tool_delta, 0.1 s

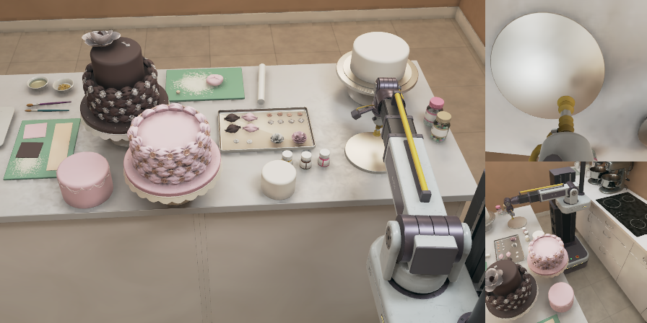R 452 1316 1512, 0 100 0, -48 0 88, 40. Camera 1374, 0 69 72, 100 0 0

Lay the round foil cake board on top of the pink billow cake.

R508490500500500500500
